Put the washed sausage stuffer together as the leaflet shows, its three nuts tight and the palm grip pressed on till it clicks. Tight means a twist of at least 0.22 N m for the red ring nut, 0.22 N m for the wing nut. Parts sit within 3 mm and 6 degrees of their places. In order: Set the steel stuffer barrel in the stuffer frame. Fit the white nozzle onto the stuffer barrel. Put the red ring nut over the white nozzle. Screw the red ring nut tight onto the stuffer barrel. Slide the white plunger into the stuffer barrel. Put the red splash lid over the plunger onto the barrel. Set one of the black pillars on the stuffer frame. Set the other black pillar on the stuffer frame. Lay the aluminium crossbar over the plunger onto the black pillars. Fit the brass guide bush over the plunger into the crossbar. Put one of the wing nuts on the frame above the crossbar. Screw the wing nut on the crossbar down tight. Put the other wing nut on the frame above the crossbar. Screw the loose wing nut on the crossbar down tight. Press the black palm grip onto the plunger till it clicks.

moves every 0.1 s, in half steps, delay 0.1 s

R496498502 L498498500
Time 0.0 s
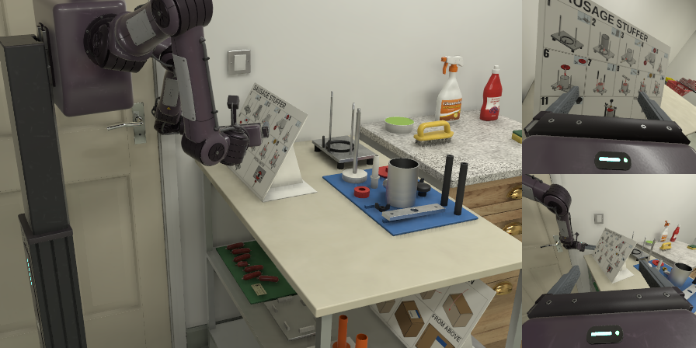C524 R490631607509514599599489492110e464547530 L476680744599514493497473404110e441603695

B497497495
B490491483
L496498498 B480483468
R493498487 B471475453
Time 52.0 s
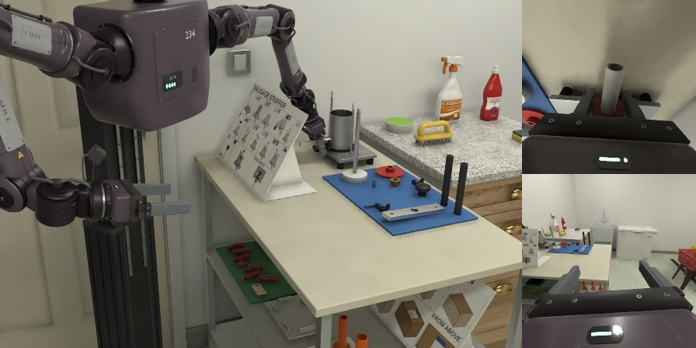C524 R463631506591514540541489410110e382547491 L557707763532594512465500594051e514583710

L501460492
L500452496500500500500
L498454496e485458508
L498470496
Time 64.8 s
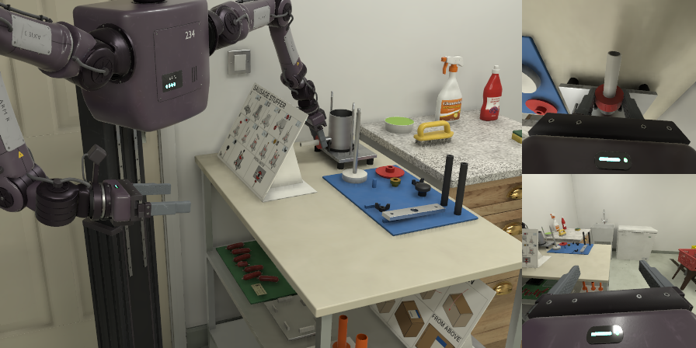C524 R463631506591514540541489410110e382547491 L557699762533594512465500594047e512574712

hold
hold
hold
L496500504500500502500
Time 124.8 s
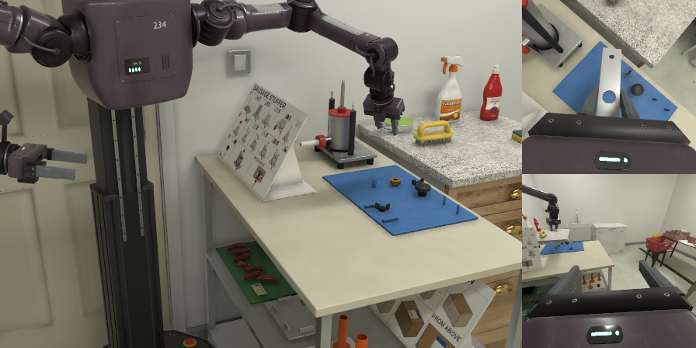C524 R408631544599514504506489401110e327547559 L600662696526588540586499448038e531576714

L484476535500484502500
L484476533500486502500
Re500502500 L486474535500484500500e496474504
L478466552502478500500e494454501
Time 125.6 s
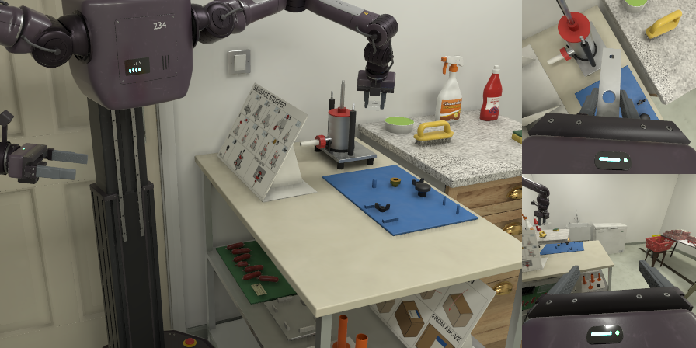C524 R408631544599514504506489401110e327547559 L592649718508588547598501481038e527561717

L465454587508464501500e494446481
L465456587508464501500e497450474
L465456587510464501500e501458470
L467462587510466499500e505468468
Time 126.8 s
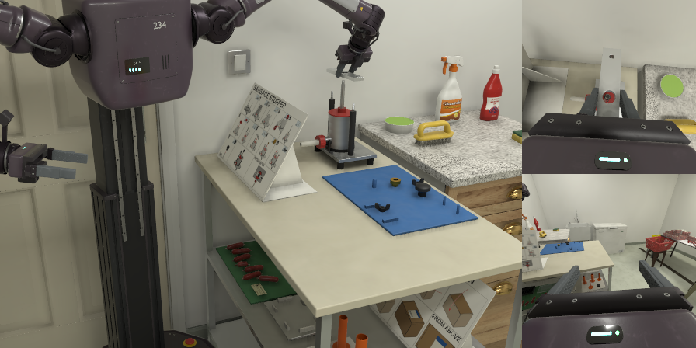C524 R408630544599514504506488401110e327547559 L575638771480581555594500535038e526547710

hold
hold
hold
L496498504
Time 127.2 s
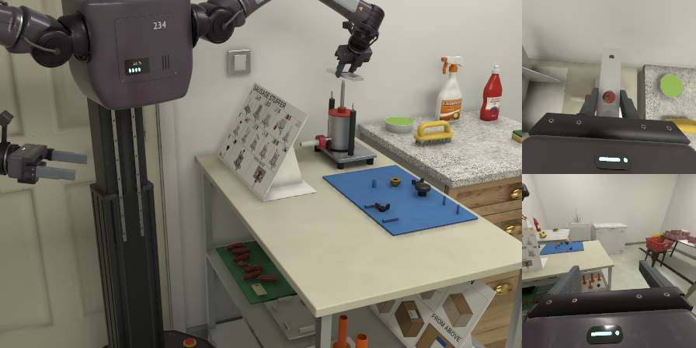C524 R408631543599514504506489401110e327547559 L575638770480581555594500535038e526547710

L496498504
hold
hold
L496502500
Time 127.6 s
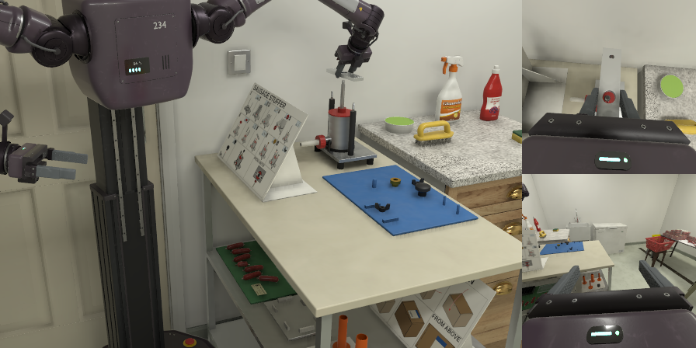C524 R408631544599514504506489401110e327547559 L575638771480581555594500535038e526547710

L496506500
L496514500
L496522502
L496536502
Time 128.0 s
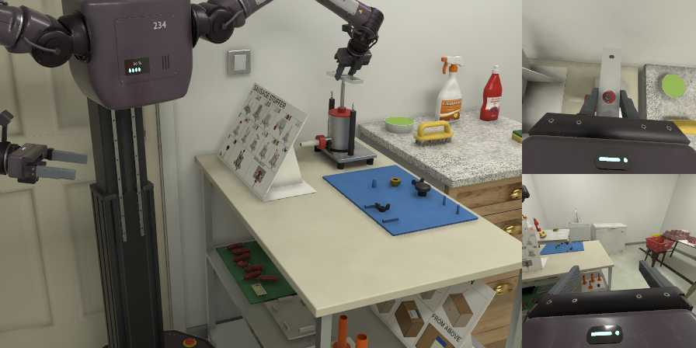C524 R408631544599514504506489401110e327547559 L575641771480581555594500535038e526548710

L498546500500498500500
L498544500
L496532500
L496518500
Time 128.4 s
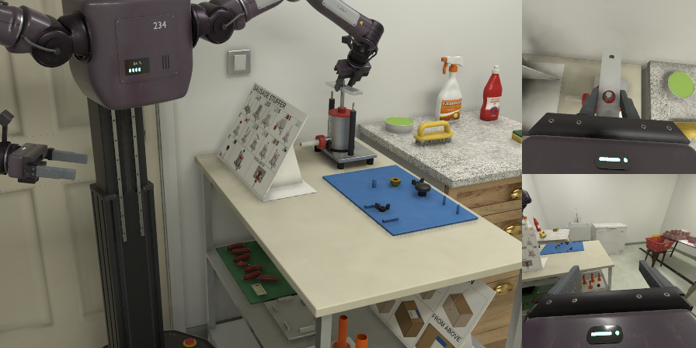C524 R408631544599515504506489401110e327547559 L575652771479581555593500536038e529556711

L496508500
L496502500
hold
hold
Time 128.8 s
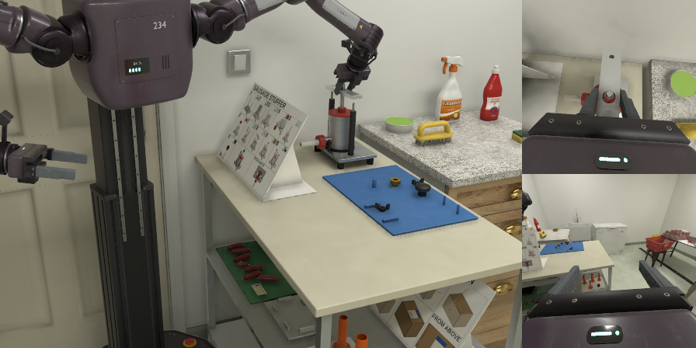C524 R408631544599514504506489401110e327547559 L575653771479581555593500536038e529557712

hold
hold
hold
L496494500
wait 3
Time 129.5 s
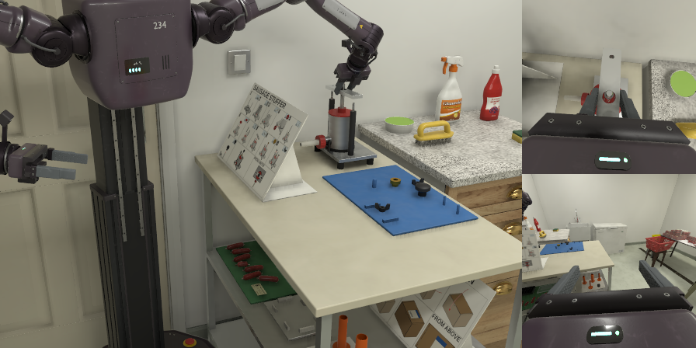C524 R408631544599514504506489401110e327547559 L575653771479581555593500536038e529557712

L496500500
L494506499
L494512499
L496514502
L498518502
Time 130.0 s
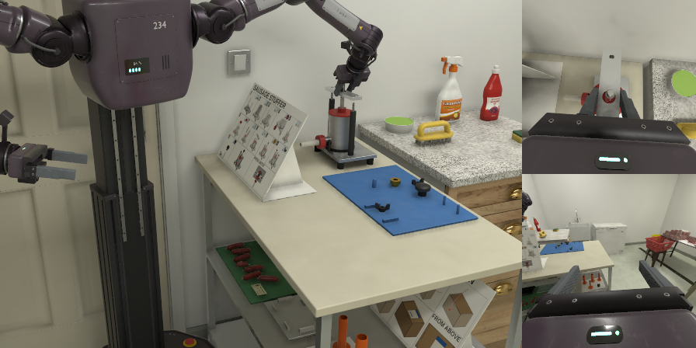C524 R408631544599514504506489401110e327547559 L574655771479581555593500536038e529559712

L496522500
L496516500
L496510500
L496504500
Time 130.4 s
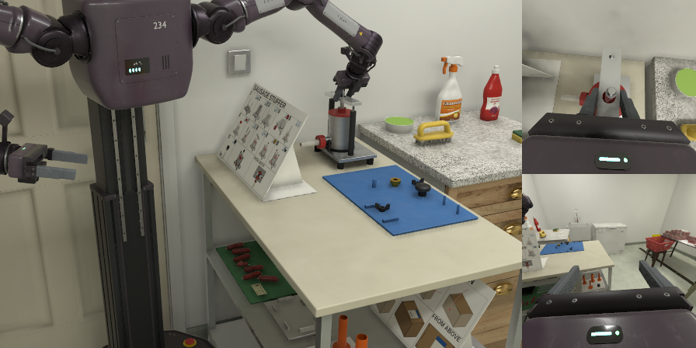C524 R408631544599515504506489401110e327547559 L574660771479581555593500536038e530561712

L494500499
L496498498
L498498498
L500498500
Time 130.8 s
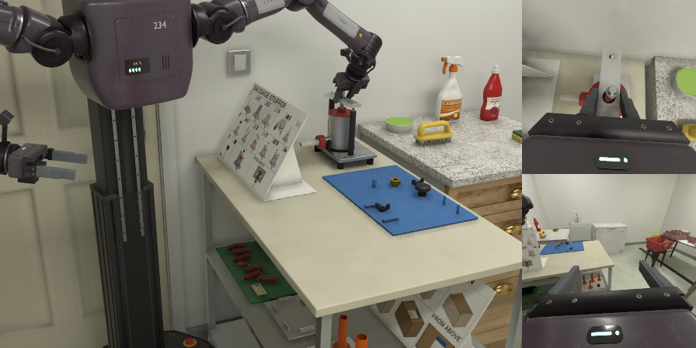C524 R408631544599514504506489401110e327547559 L574661771479581555594500535038e530562712

L500498502
L498498502
L494498503
L494502501
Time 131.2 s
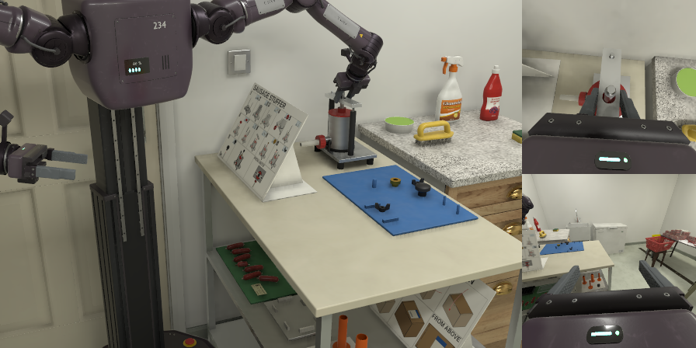C524 R408631544599514504506489401110e327547559 L575661771479581555593500536038e530563712

L496504500
L498504498
L498502498
L496500500
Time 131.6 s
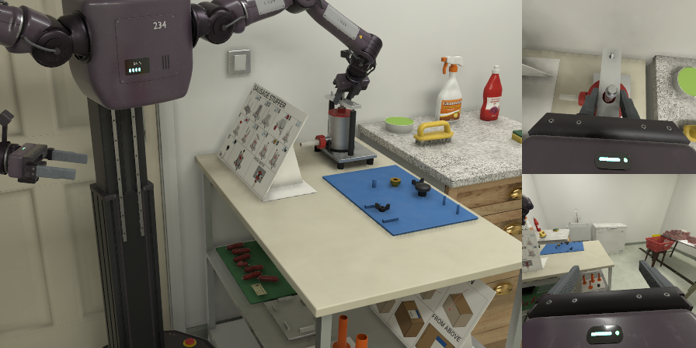C524 R408630544599514504506489401110e327547559 L575662771479581555593500536038e530564712

hold
hold
L496498500500500500514
hold
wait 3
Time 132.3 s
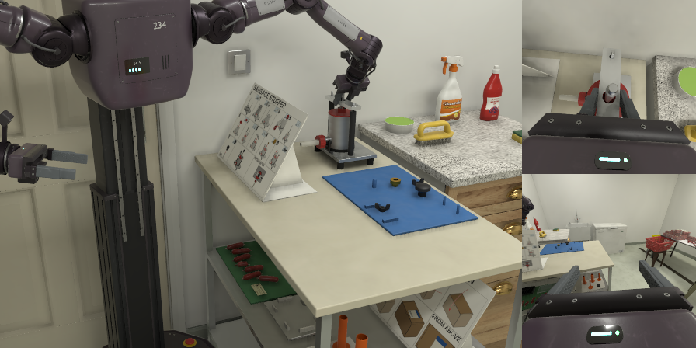C524 R408631544599514504506489401110e327547559 L574663771479581555594500535038e530564712

hold
hold
hold
L501482492
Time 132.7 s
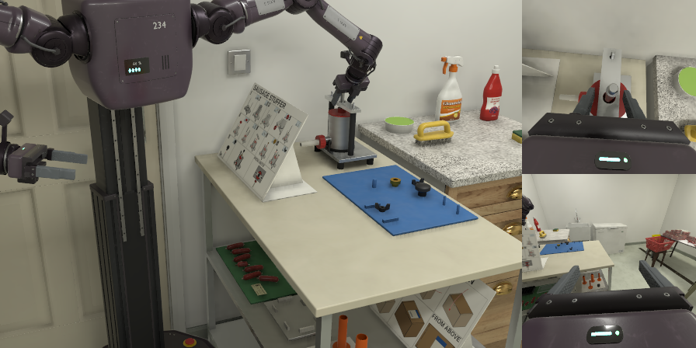C524 R408631544599514504506489401110e327547559 L574662771479581555593500535052e530564712

L506464481
L512448461
L518442446500500500496
L526466426
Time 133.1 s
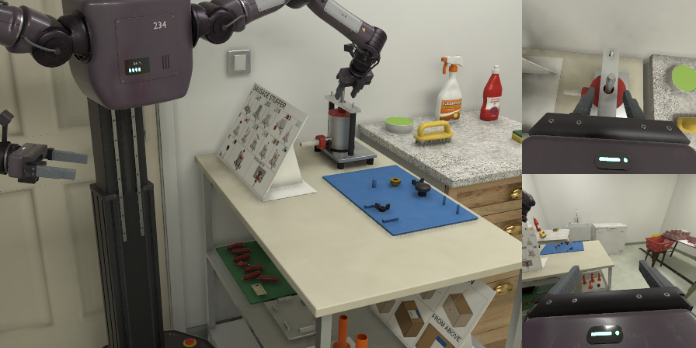C524 R408631544599514504506489401110e327547559 L578652762479581555594500535052e530558711

L531500415
L528520427498502500500e523528476
L522528446e522514466
L517530454498504500500e522514464
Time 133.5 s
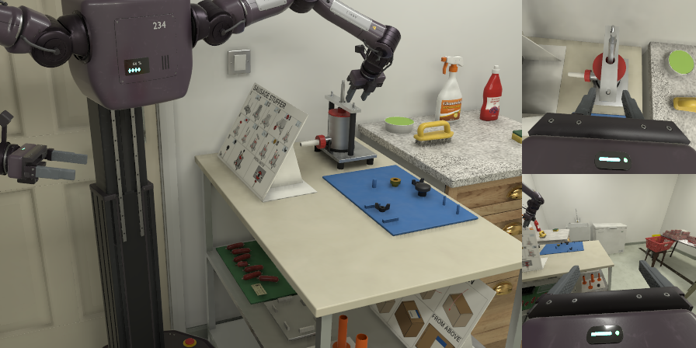C524 R408631543599514504506489401110e327547559 L584654747480581555594500534048e533561707

L515530455498506500500e519522472
L515528457496514500500e507514489
L514526463492526499500
L516524465488532499500
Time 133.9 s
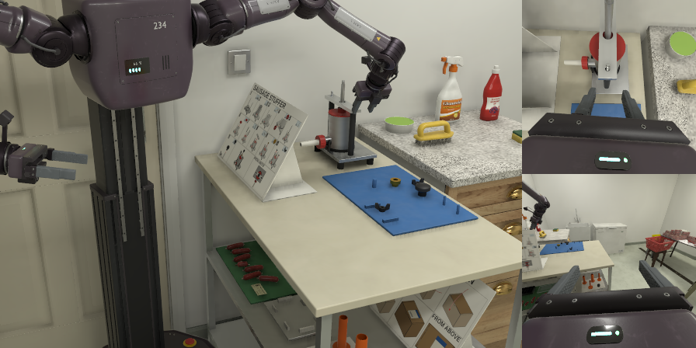C524 R408631544599515504506489401110e327547559 L588662737486583554597501523048e536564702

L516526465488534501500
L521534456488548501500
L528546443488564499500
L533550435490572497500
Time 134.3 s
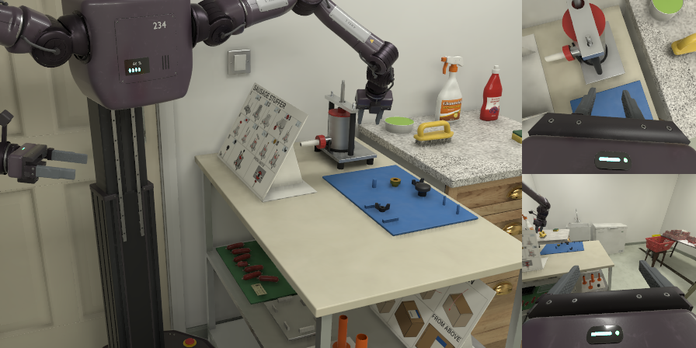C524 R408630544599514504506489401110e327547559 L593669728501587549600503493048e535563704

L531552435492574495500
L531554435497574494500
L531554435501574490500e507514495
L531556437507574489500
